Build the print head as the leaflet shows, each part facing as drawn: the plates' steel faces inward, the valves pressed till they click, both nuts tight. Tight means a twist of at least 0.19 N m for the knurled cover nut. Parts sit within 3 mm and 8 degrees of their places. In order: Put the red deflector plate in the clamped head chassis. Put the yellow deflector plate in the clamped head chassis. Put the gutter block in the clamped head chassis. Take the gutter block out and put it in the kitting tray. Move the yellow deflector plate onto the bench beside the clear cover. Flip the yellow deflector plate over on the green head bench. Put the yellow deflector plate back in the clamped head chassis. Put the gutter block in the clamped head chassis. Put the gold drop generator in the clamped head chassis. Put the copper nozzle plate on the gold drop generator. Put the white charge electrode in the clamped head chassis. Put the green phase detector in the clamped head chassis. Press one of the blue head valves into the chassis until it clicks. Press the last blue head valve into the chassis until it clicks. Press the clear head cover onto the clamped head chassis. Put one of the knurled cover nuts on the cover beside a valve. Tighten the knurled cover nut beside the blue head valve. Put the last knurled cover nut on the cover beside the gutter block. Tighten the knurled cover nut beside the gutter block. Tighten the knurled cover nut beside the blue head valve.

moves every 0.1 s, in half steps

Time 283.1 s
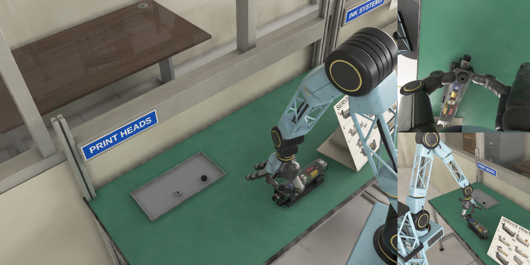C543 R549794488498600502422497562031t500472658i530622659m500526660r470624658e575624435

R509498516r500501499
R500500516
R488500510
R480500494
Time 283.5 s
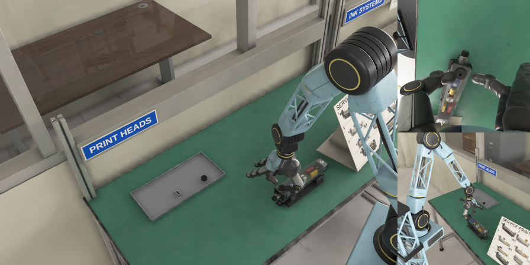C543 R550794490498600502422497562031t500471658i530622659m500526660r470624657e575625436

R477500483
R470500484
R473500488t500504498
R509500475t500505498
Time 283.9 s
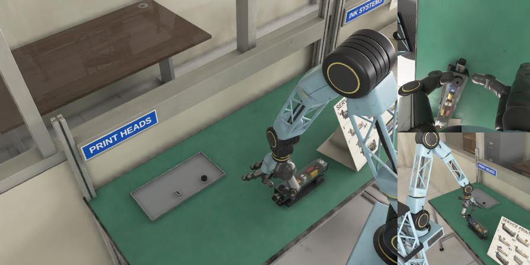C543 R545794487498600502422497562034t500468659i530622659m500526660r470624657e573625434

R545500463t500506498
R543500480t500503499
R519500510t500500501
R511502526t500499501
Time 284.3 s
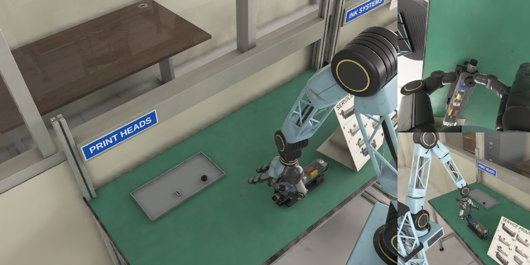C543 R551794483497600503421496562034t500473657i530622659m500530661r470624657e577623433

R520500526m500495499
R527500517t500499500m500493498
R522502514m500492498
R489502528m500491497
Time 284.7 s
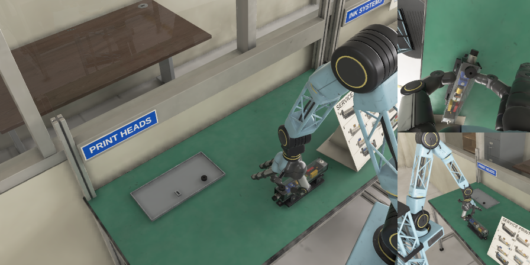C543 R555794488498600502422497562035t500472658i530622659m500530661r470624657e578623436

R458500541m500491497e466518513
R461500522m500498499e472512501
R483500489m500502501e492500489
R486500472m500503501e498496483
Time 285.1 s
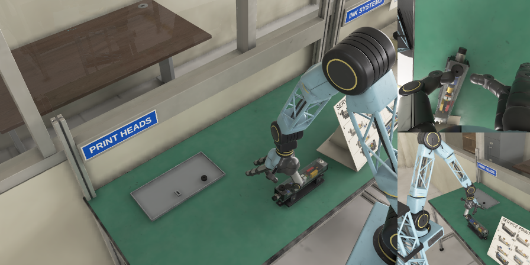C543 R550794492498600502422497562031t500469659i530622659m500523659r470625657e574625436

R477502472t500503499m500503501e493498483
R469500481t500504499e488500484
R475500487t500505498e489502487
R509500475t500506498e509492487
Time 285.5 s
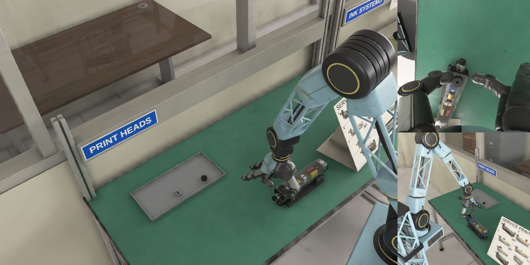C543 R545794487498600502422497562034t500469659i530622659m500526660r470625657e573625433

R547500464t500506498e530484486
R544498481t500502499
R519500510t500499500
R511502526m500496499
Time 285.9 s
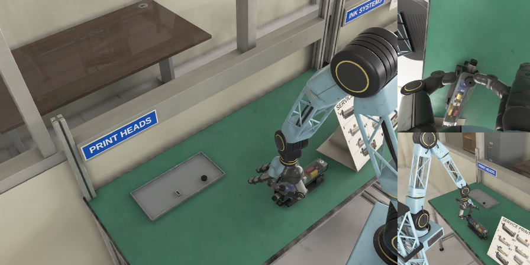C543 R551794482497600503421496562034t500473657i530622659m500530661r470625657e577623432

R520502526t500499501m500495499
R527500517t500499501m500494499
R522500514m500492498
R492500528m500491497
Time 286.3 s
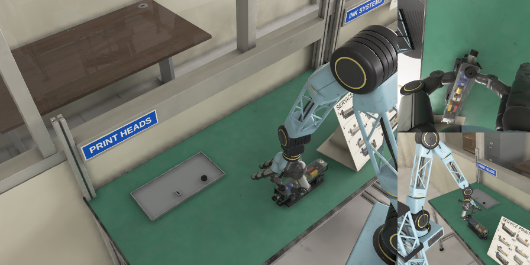C543 R555794488498600502422497562035t500472658i530622659m500530662r470625657e578623435

R458502541m500491497
R458502523m500497499
R482500491m500502501
R486498472t500503499m500503501
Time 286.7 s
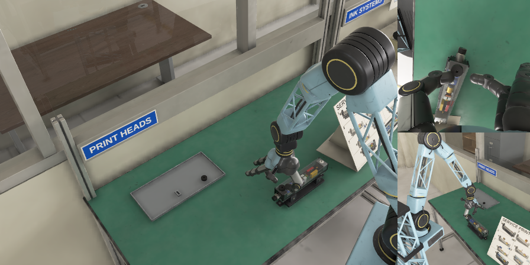C543 R550794492498600502422497562031t500469659i530622659m500523659r470625657e574625436

R478502470t500504499m500503501
R470502480t500505498
R474500486t500506498
R509500475t500506498
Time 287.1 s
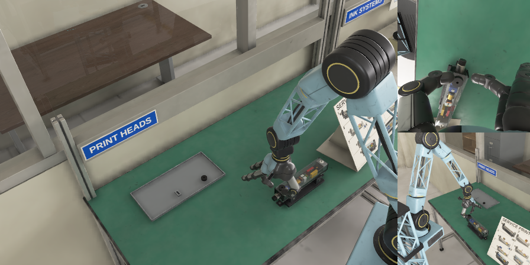C543 R545794487498600502422497562034t500468659i530622659m500526660r470625657e573625433

R547500464t500506498
R544498481t500502499
R518498509t500499500
R511502526t500498501
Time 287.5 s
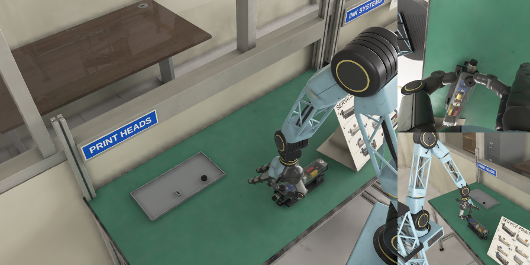C543 R551794483498600503421496562033t500474657i530622659m500530661r470625657e577623432

R520500526m500495498
R527500517m500494498
R528500508m500492497
Rm500491497
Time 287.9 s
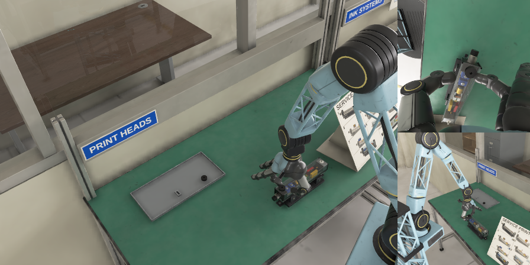C543 R555794487498600502422497562036t500472658i530622659m500531662r470625657e579623435

R508500498m500490496
Rm500490496
R502500496m500490496
Rm500490496
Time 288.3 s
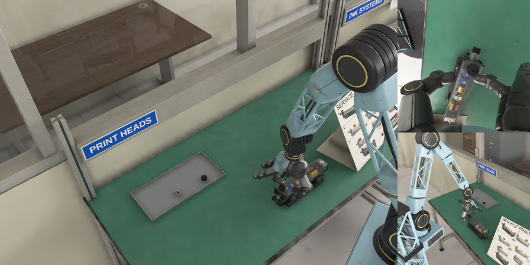C543 R556794488498600502422497563034t500472658i530622659m500529661r470625657e579623436

hold
hold
R495500497m500491497
R471500521
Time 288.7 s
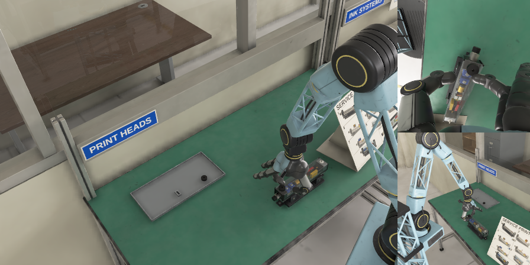C543 R556794488498600502422497563031t500472658i530622659m500526660r470625657e579623436

R448500538
R457500520m500498499
R483500489m500505502
R486498472t500503499m500507502e495496479
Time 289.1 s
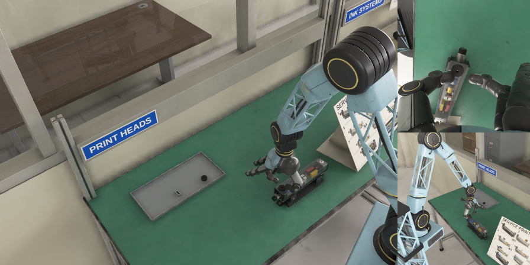C543 R550794492498600502422497562028t500469659i530622659m500520658r470625657e575625437

R477502472m500506502e489498478
R469500481t500504498e486502484
R475500487t500506498e489502487
R510500476
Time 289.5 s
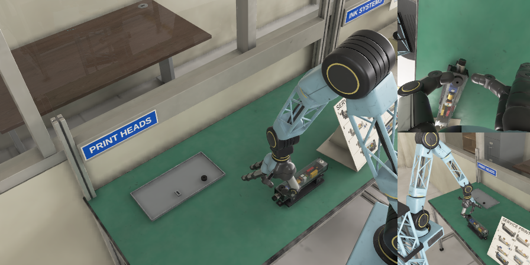C543 R545794487498600502422497562033t500469658i530622659m500525660r470625657e573625433

R545500463t500506498
R543498480t500502500
R519500510t500499500
R511502526t500498501
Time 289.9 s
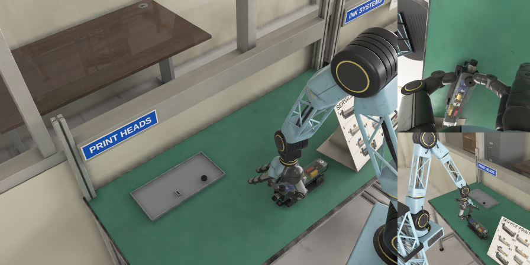C543 R551794482497600503421496562033t500474657i530622659m500530661r470625657e577623432

R520502526m500496499
R527500517m500494498
R522500514
R491500529m500491497
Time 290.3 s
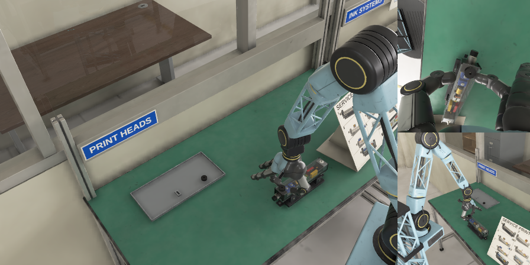C543 R555794488498600502422497562036t500472658i530622659m500531662r470625657e578623435

R460502542m500491497
R461502522m500497499
R483500489m500502501
R486498472
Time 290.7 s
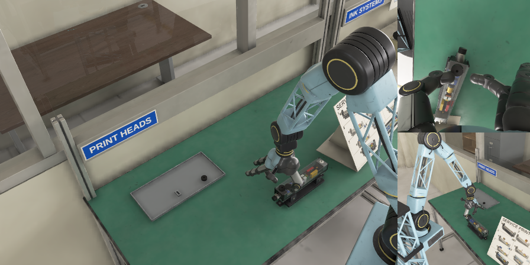C543 R550794492498600502422497562031t500469659i530622659m500524659r470625657e574625436

R477502472t500503499
R470502480
R474500486t500505498
R509500475t500506498
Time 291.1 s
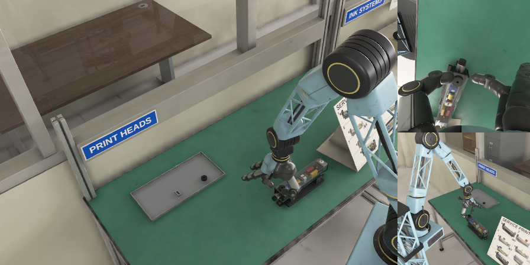C543 R546794487498600502422497562034t500468659i530622659m500525660r470625657e573625433

R545500463t500506498
R543498480t500502499
R518500509t500499500
R511502526t500498501
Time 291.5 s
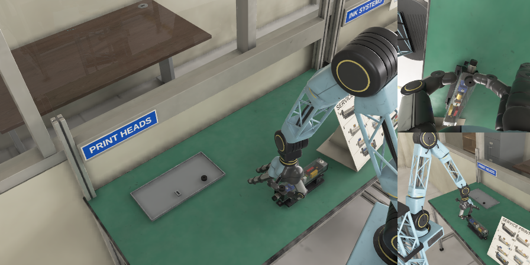C543 R551794483498600503421496562033t500473657i530622659m500530661r470625657e577623432

R520500526m500496499
R527500517m500494498
R523502512
R490502527m500491497
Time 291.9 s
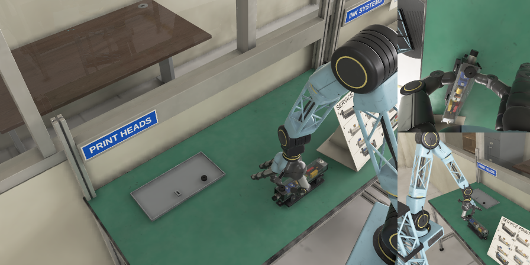C543 R554794487498600502422497562036t500472658i530622659m500531662r470625657e578623435

R460500542m500491497e466518513
R460500524m500497499e471512503
R481500490m500502501e490500490
R486500470e498496483
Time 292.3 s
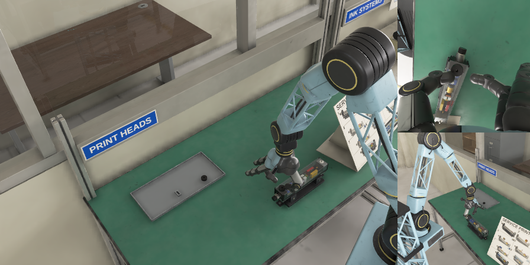C543 R550794492498600502422497562031t500469659i530622659m500523659r470625657e574625436

R478502470t500503499e493498483
R470502480t500504499e488500484
R475500487t500505498
R510500476t500506498
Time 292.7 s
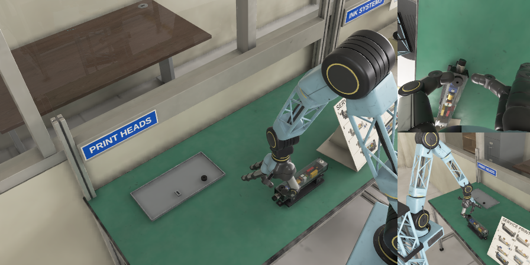C543 R545794486498600502422497562033t500469659i530622659m500525660r470625657e572625433

R547500464
R544500481t500502499
R518500509t500499500
R511502526t500498501
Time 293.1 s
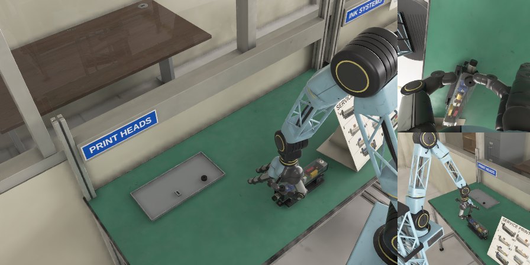C543 R551794483498600503421496562033t500473657i530622659m500529661r470625657e577623432

R520500526m500496499
R527500517m500495499
R527502510m500493498
R520502501m500491498
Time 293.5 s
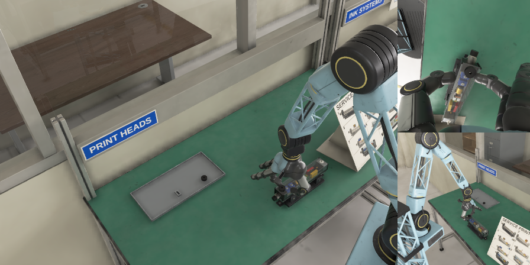C543 R555794488498600503422497562036t500472658i530622659m500531661r470625657e578623435

R510502498
R504502497500500500500m500490497
Rm500490497
Rm500490497
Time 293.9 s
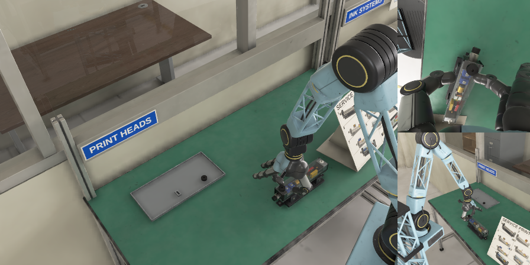C543 R556794488497600503422496563034t500472658i530622659m500529661r470625657e579623435

hold
R501500494m500490496
R496500498
R472500519m500490496
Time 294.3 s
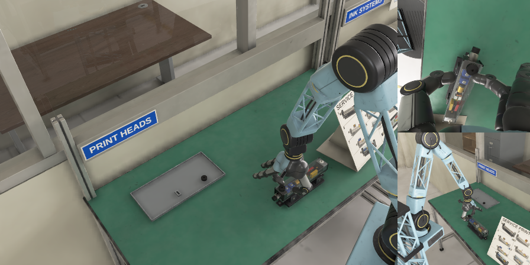C543 R556794488497600503422496563032t500472658i530622659m500527660r470625657e579623435

R451500537m500491496
R459500521m500497499
R482500491m500505502
R486500472t500503499m500507503
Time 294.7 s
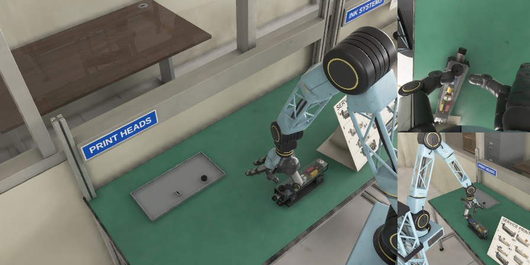C543 R550794492498600502422497562027t500469659i530623659m500519657r470625657e575625437

R478502470
R470502480t500504499
R472500485t500505498
R507500474t500506498m500501500
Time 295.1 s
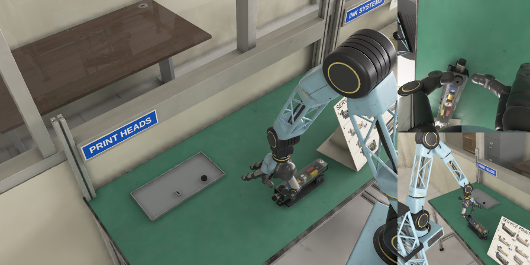C543 R545794487498600502422497562033t500469658i530623659m500525660r470625657e573625434

R545500463
R543500480t500502500
R518500509t500499501
R513502527
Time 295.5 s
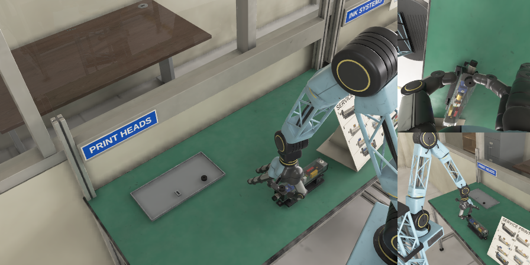C543 R551794482497600503421496562032t500474657i530623659m500529661r470625657e577623432

R522500530m500497499
R530500525t500499500m500496499
R525502518m500493499e502502510
R492502528m500492499e481510510
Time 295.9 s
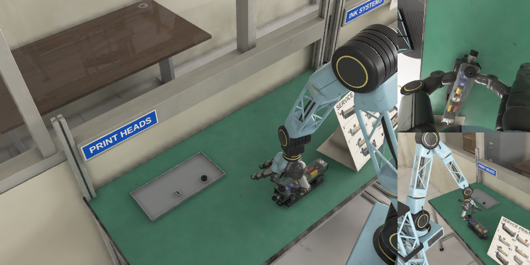C543 R555794488497600503422496562035t500472658i530623659m500530661r470625657e578623435

R458502541m500492498
R460502524m500497499
R482500491m500501500
R486498472m500502501
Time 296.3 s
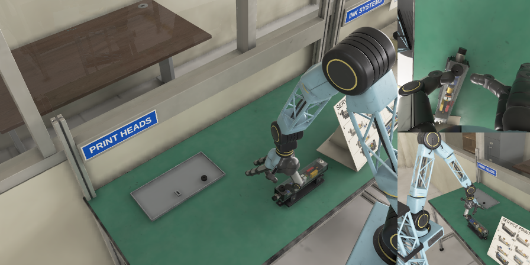C543 R549794492498600502422497562031t500469659i530623659m500524659r470625657e574625436

R478502470t500504499m500502501
R468502479
R474500486t500505499m500501500
R509500475t500506499
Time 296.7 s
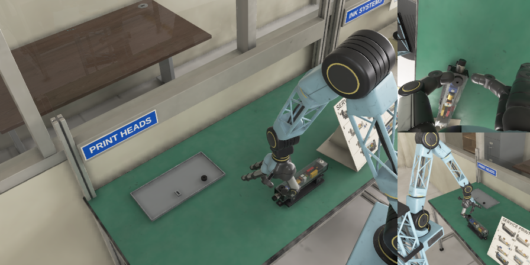C543 R545794486498600502422497562033t500469659i530623659m500525660r470625657e573625433

R545500463t500506498
R544500481t500502499
R519500510t500499500
R513502527
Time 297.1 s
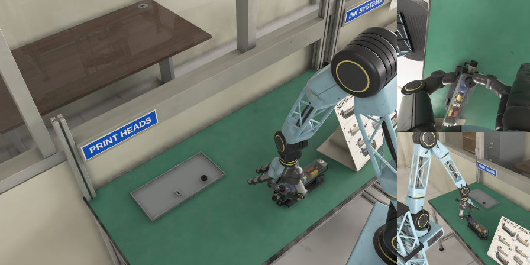C543 R550794482497600503421496561031t500474657i530623659m500528660r470625657e577623432

R521500532t500498500m500497499
R533500531
R532502529t500499500
R495502531m500492498
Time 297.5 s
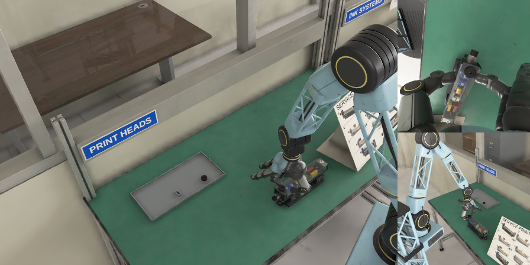C543 R555794488497600503421496562035t500472657i530623659m500530661r470625657e578623435

R456500540m500492498
R459500521m500497500
R482500488m500501500
R486500472m500502501
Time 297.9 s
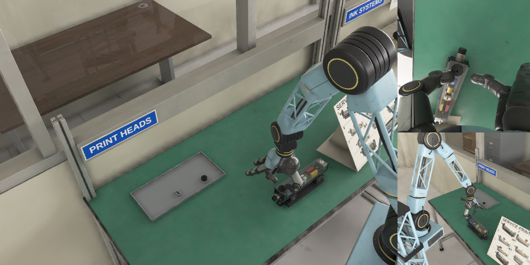C543 R550794492498600502422497562031t500469658i530623659m500524659r470625657e575625437

R476502469t500503499
R467500476t500504499
R472500485t500506499m500501500
R510500476
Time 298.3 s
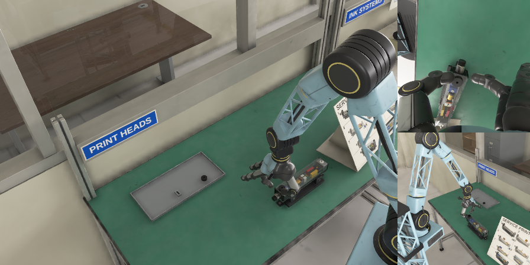C543 R544794486498600502422497562032t500470658i530623659m500525660r470625657e573625433

R547500464t500505499
R545498479t500501499
R518500509t500499500
R512502529m500497499
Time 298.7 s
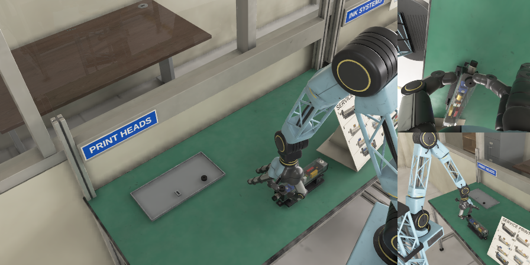C543 R550794482497600503421496561031t500473657i530623659m500528660r470625657e577623432

R519500533m500498500e496504512
R519500540t500499500
R516500547m500498500
R516500543
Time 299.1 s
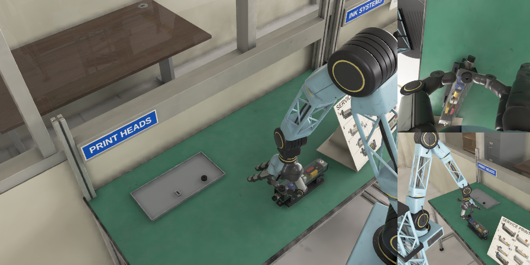C543 R552794487498600503421496561032t500472658i530623659m500527660r470625657e576623434

hold
R496500495
R496500498m500501500
R498500499
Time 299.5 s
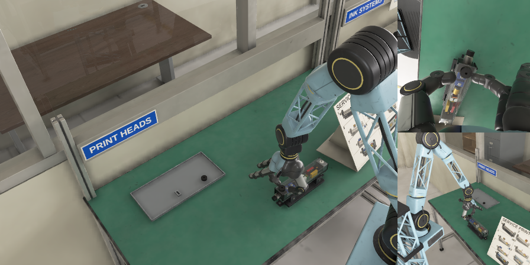C543 R552794489498600502422497562030t500472658i530623659m500525660r470625657e576624435

hold
R491500495
R483500493t500502500i500502498m500498500
R486500492t500505500m500494500
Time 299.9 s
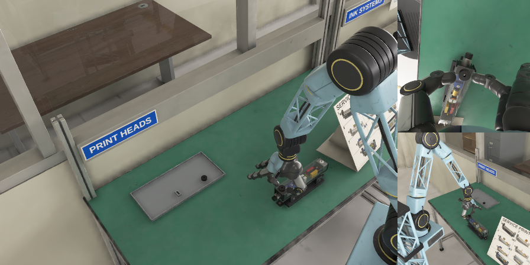C543 R550794488498600502422497562031t500472658i530623659m500526660r470625657e575624434

R495502497t500508500m500491500
Rm500497500
R500502500t500502499i500501499m500494497r500498502
R500502500t500507495i500498501m500485491r500494505
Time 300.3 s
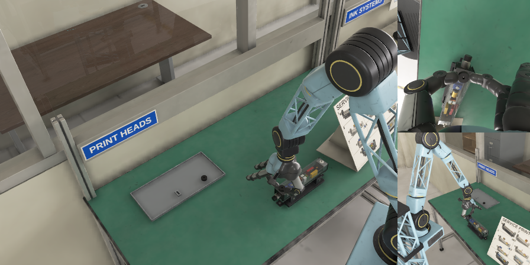C543 R550794487498600502422497562021t500477658i530622660m500521660r470624657e575624434

R499502502500504500500t500513492i500495504m500477486r500493506
R500500500500526500500i500493506m500477486r500492506
R500500500500548500500t500515493i500494504m500476487r500492506
R500500500500558500500i500496503r500492506
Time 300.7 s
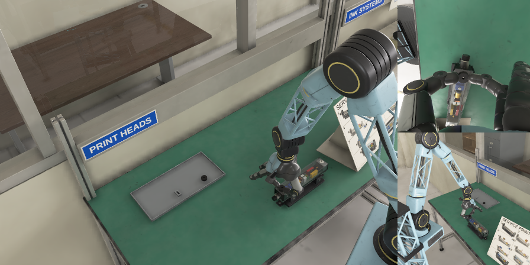C543 R550795487498600503434497575018t500478657i530612667m500519658r470615665e573624433

R500500500500562500500t500515492i500496503r500492505
R503502499500562500500i500494504r500492505
R504502500500562500500i500497502r500492505
R504502500500562500500r500492505
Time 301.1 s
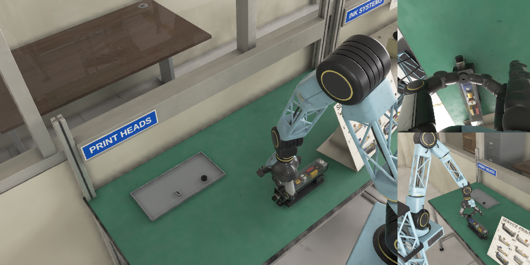C543 R549794487499600504467496594017t500479657i530607671m500519659r470607670e569625429

R503502499498564499500i500499500r500493504e464512474
R503502499499564497500
R504502497499558497500
R506502497500536500500i500495502r500498501
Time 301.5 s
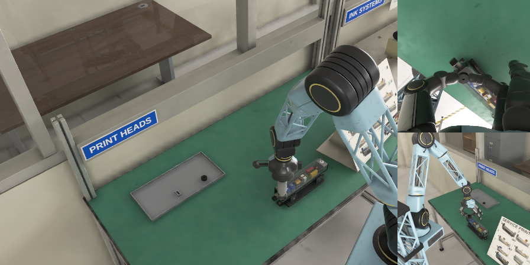C543 R549794488501600504517496599017t500479657i530605671m500519659r470599675e562628424

R505502496500516500500i500494503
R505502496i500494503
Ri500494503
hold
